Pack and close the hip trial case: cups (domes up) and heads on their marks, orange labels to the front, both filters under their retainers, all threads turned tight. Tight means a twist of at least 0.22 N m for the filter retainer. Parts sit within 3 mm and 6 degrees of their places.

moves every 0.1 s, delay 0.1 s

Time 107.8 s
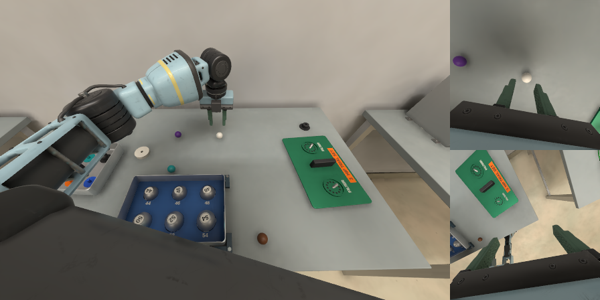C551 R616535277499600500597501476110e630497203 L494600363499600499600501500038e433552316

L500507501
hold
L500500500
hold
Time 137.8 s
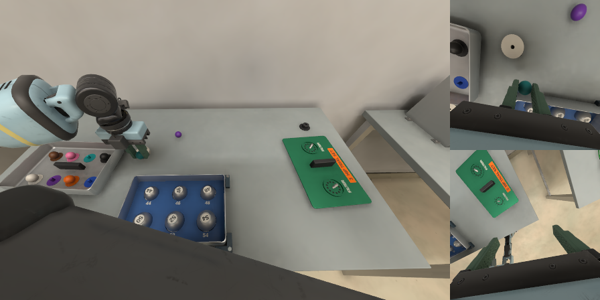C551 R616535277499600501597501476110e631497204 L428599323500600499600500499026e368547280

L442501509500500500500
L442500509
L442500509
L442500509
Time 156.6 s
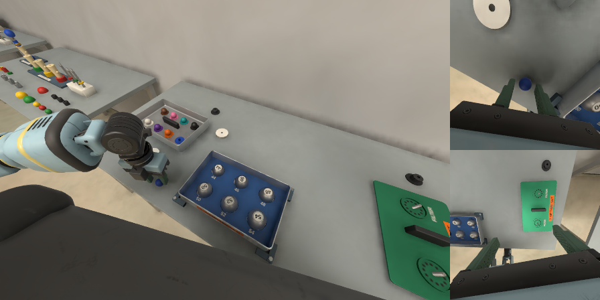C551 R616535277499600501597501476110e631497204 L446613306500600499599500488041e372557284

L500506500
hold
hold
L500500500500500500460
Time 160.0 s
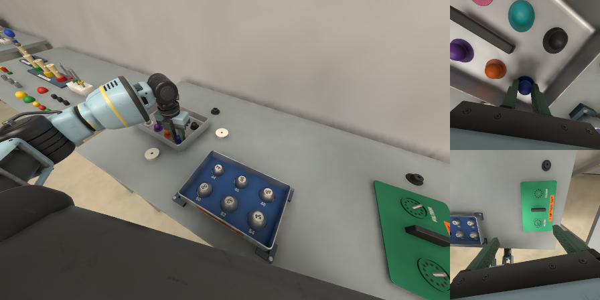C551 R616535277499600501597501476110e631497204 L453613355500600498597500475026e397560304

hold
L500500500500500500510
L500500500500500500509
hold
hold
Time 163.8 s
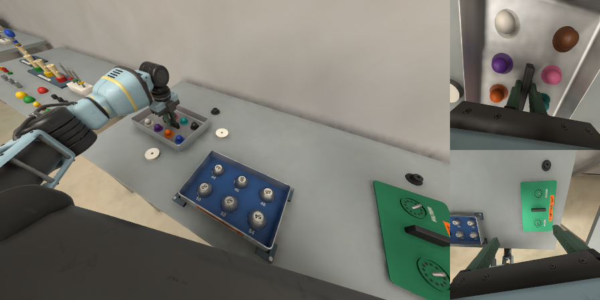C551 R616535277499600501597501476110e631497204 L440614379499600499554501584014e408559309

hold
hold
L500491500
L500481499
L504466497
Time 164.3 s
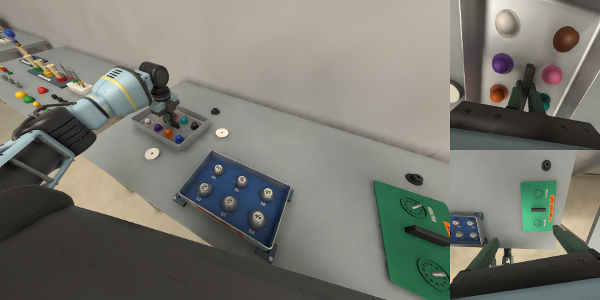C551 R616535277499600500597501476110e631497203 L440613378499600499554501584014e408559309

L507456492500502500500e494481501
L512459485500512500500e491483499
L516471480500522500500e491490498
L520483475499531500500e492497497
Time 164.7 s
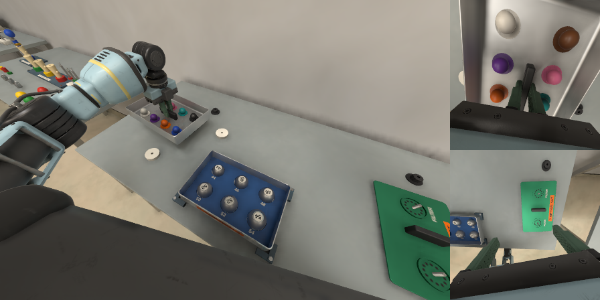C551 R616535277499600501597501476110e631497204 L443597375499600499560501580014e405552309

L523488472499535499500e493499497
L527494468499537499500e494501497
L528497466500537500500e496502498
L529499464500538500500e499503499
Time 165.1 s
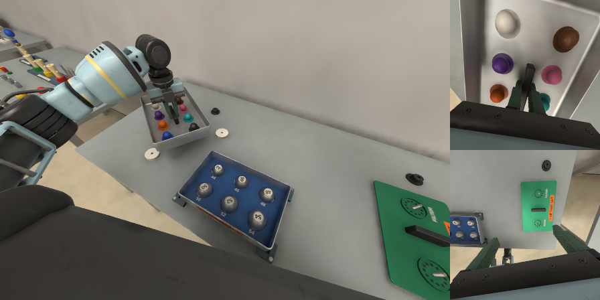C551 R616535277499600501597501476110e631497203 L453592363500600499592501540014e402552308

L530498464499538499500e502503500
L529499465499537500500e505501502
L529499465500537500500e506500503
L530498465500538499500e507493504
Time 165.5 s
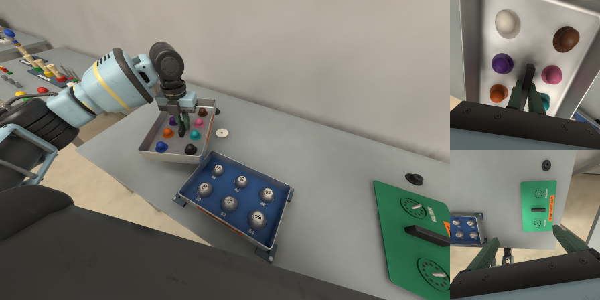C551 R616535277499600500597501476110e631497203 L466592348499600499599501483014e402553308

L529498465499537500500e509492505
L529498465499537500500e513496506
L528499465499537500500e516501506
L529498465500537499500e519501506
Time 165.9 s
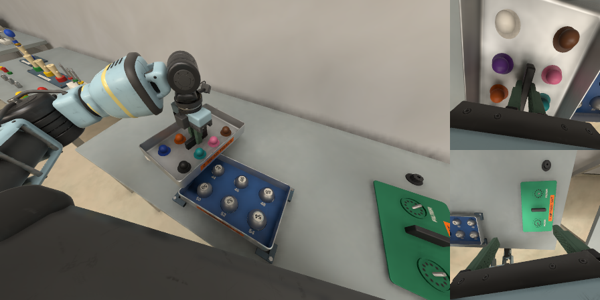C551 R616535277499600500597501476110e631497204 L478592332499600499573500431014e406551310

L529499465500537500500e519495507
L529499465500537500500e522488508
L529498465499538500500e525490508
L529498465499537500500
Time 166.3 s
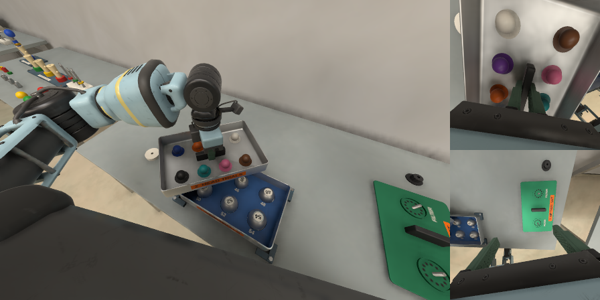C551 R616535277499600500597501476110e631497203 L491593317499600499523499403014e415549313

L529499465500537500500
L526500468500536499500
L522503472500532499500
L514509482500519500500
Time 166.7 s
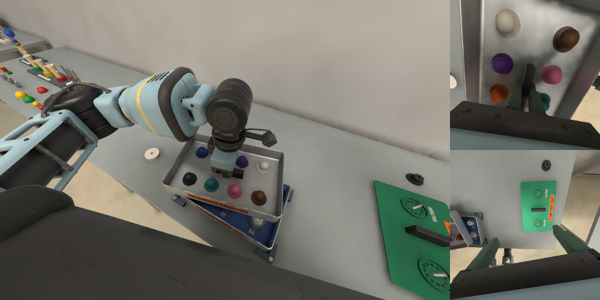C551 R616535277499600500597501476110e630497203 L503592302499600499467499406014e428549316

L507512492500506500500
L502508497
L500502499
L500498500500500500500
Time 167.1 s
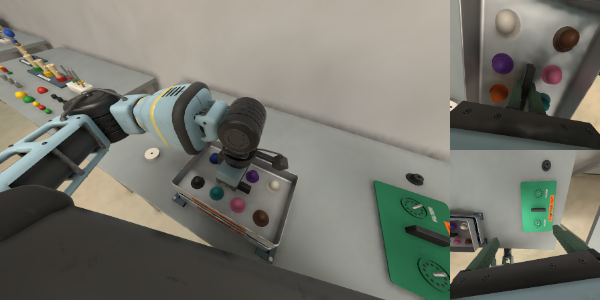C551 R616535277499600500597501476110e631497203 L507597297499600499451499413014e433552316

hold
hold
L500500501501500500500
L501502502503500500500
L501503502504500499500
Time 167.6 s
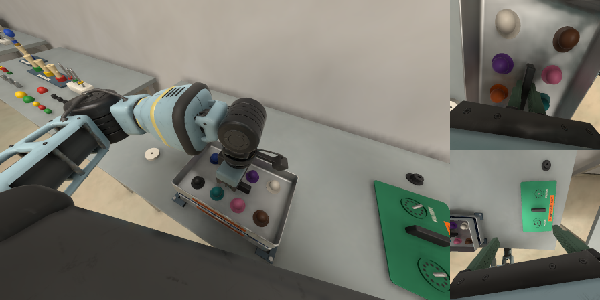C551 R616535277499600500597501476110e631497203 L507597297499600500451499413014e434552316

L501503502504500499500
L500505501
L500505500
L500502499
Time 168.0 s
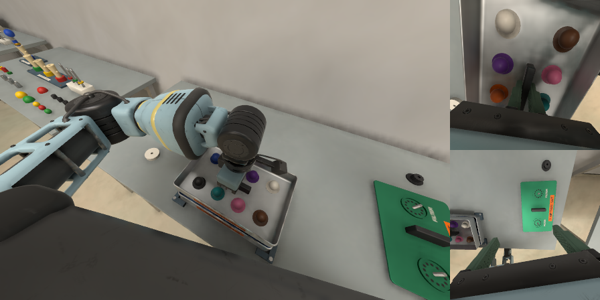C551 R616535277499600501597501476110e631497203 L508600298500600504451504413014e434552316

L501499499
L501499498
L501499498
L500501498
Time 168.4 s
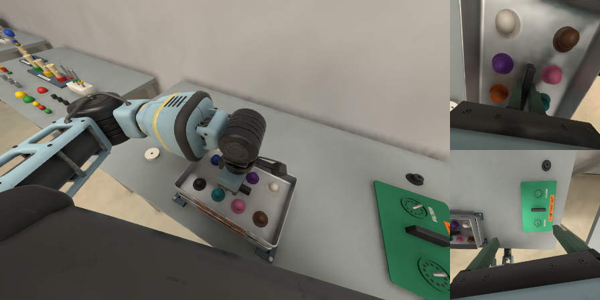C551 R616535277499600501597501476110e631497203 L508601297500600504451504413014e434553316

L500502499499500500500
L500504500497500500500
L500504501
L500501502499500501500
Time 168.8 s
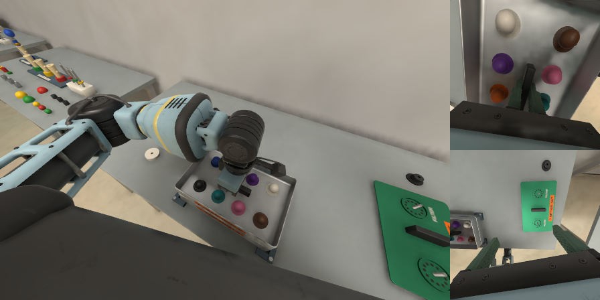C551 R616535277499600500597501476110e631497203 L508602297501600501451501413014e433555315

L499500502
L499500502
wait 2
L500498500500500500500
hold
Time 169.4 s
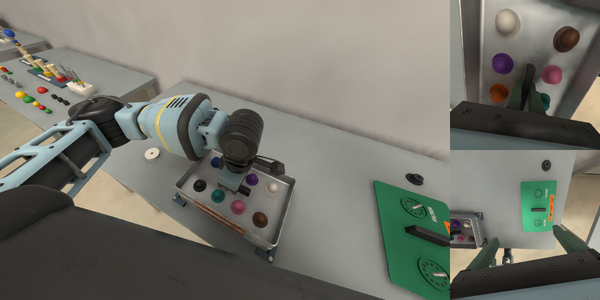C551 R616535277499600501597501476110e631497204 L508603297500600499451499413014e433555315

hold
hold
L500500500500500500512
hold
hold
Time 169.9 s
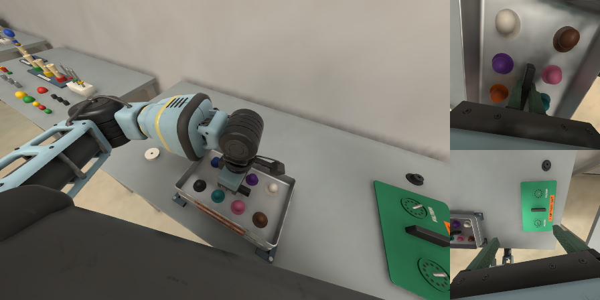C551 R616535277499600501597501476110e631497203 L508603297500600499451500413020e433555315

hold
L500498500
L500492501
L499481502
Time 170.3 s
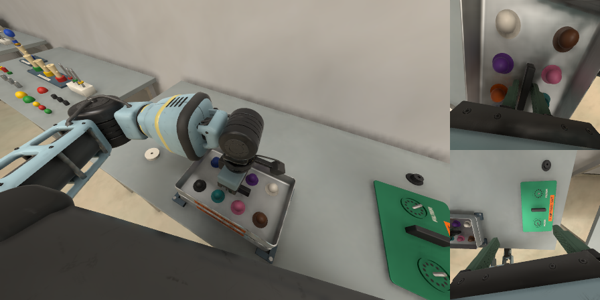C551 R616535277499600501597501476110e631497203 L508602297500600499451499413026e433555315

L498466504
L493459511500497500500e492465503
L484465526500487500500e479464501
L476475538500478500500e471478498
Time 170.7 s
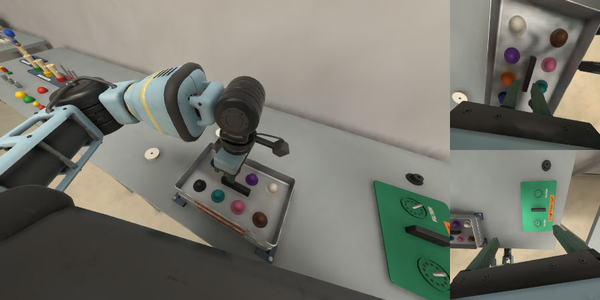C551 R616535277499600501597501476110e630497204 L506588302500600500455500411026e432546316

L471484545500475500500
L470488548500475500500
L470490549500475501500
L470491549500475501500
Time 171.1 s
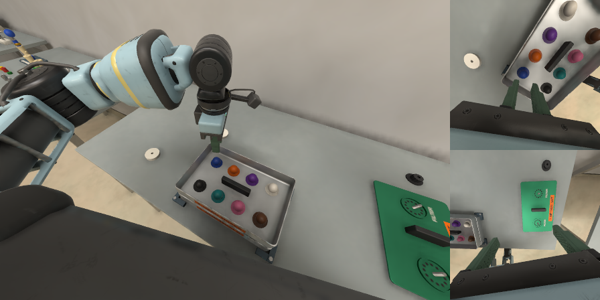C551 R616535277499600500597501476110e631497204 L493581321500600499491499400026e419540315

L470490549500475500500
L470490547500475500500
L473491543500478500500e491492497
L479493535501482500500
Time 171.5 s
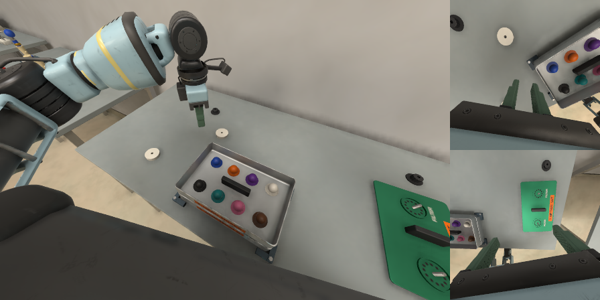C551 R616535277499600501597501476110e631497203 L480577342500600498528498404026e412538313

L485495524501487501500
L492497513500493501500
L497499505
hold
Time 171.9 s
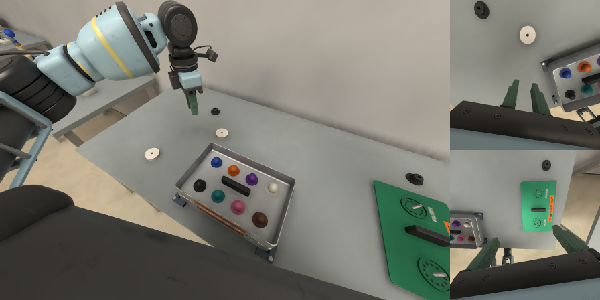C551 R616535277499600501597501476110e631497203 L474575351499600498543499410026e411536312

hold
hold
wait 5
R502501499500502500500
R506502496500506500500
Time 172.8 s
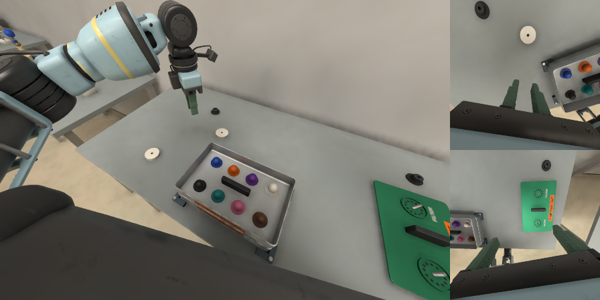C551 R616535277499600501597501476110e631497204 L474575351499600498543499410026e411536312

R511504493500511499500
R516507490501515499500e503507488
R519510488501519499500e504509484
R521512486501523499500e506513484
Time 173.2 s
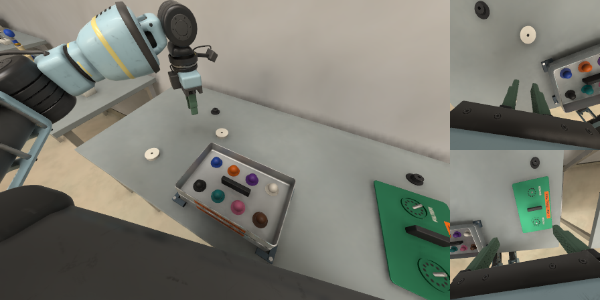C551 R621537274500600501591500458110e632499200 L474575351499600498543499410026e411536312

R522515484501526499500e506516483 L500500500
R523520483500529500500e507519482
R521523483500530501500e507522483
R519526485500531500500e507524484
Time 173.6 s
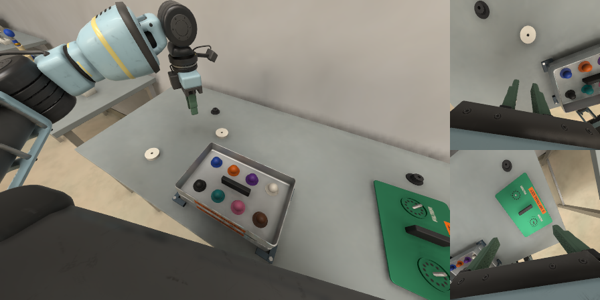C551 R631545267501600502566501425110e635507192 L474575351499600498543499410026e411536312

R516529487500531500500e507527487
R511529490500531501500
R507531493500530501500
R504531497500528501500e506528497
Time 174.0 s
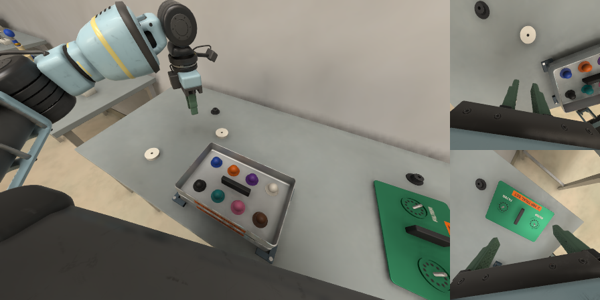C551 R637557262500600501525501403110e638518187 L474575351499600498543499410026e411536312

R500530500499526501500e506529501
R496528503499524501500e505526504
R494526506499521500500e505526507
R493522508500519499500e504521508
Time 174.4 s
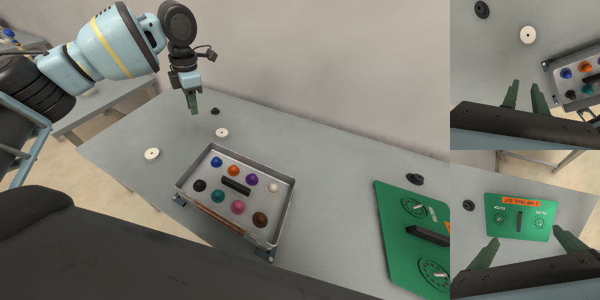C551 R637570262498600500487500401110e640530187 L474575351499600498543499410026e411536312

R492519508500516499500e504517509
R492515508500513500500
R493511507500511500500
R494509506500508499500
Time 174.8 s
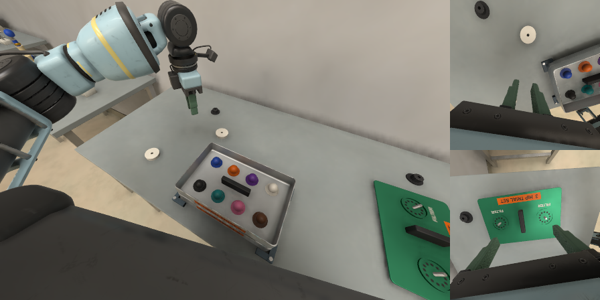C551 R634578266499600500465500406110e642539191 L474575351499600498543499410026e411536312

R495506504500505499500e501505504
R497503502e501500502
Re501499500
hold
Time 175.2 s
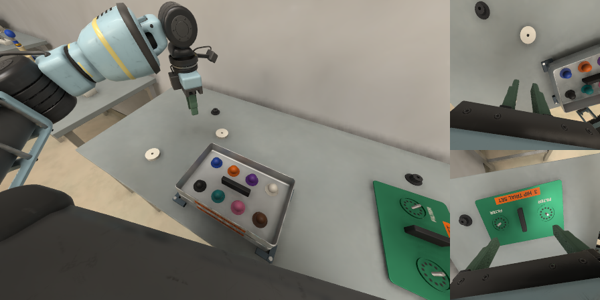C551 R632581268500600500459500409110e642542193 L474575351499600498543499410026e411536312

hold
hold
R500507501
R501515501
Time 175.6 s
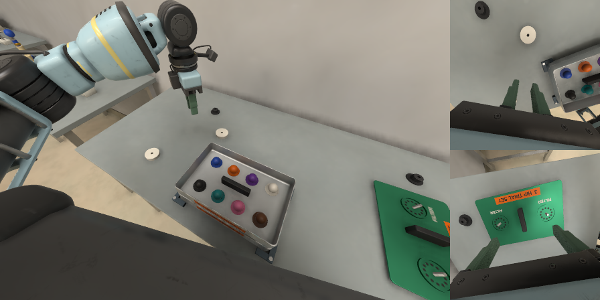C551 R632581268500600500459500409110e642542193 L474575351499600499543499410026e411536312

R501525501500501501500
R502533502501501501500
R502538503
R502538503
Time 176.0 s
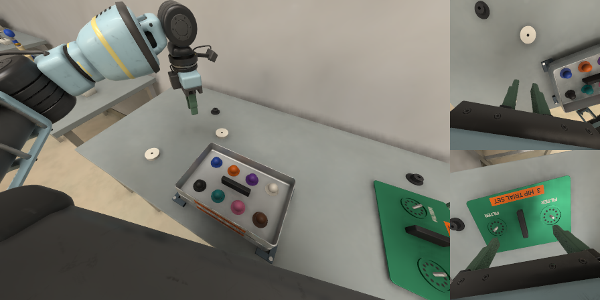C551 R633593268499600500458500409110e642541192 L474575351499600498543499410026e411536312

R501537502
R500534501
R500525500
R500515500
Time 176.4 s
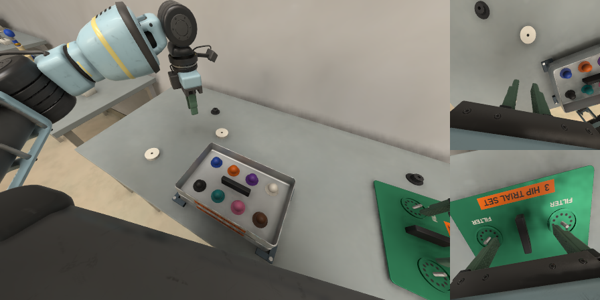C551 R633608269499600500458500409110e642545193 L474575351499600498543499410026e411536312

R500506500
hold
R500500500
R500500500500500501460
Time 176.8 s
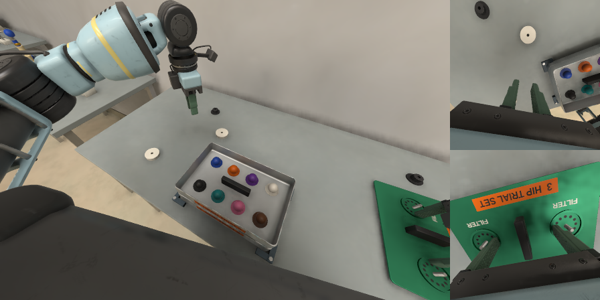C551 R633611269499600501458500409110e642546193 L474575351499600498543499410026e411536312

R500500500500500501460
R500500500500500500460
R500500500500500500460
R500500500500500500460
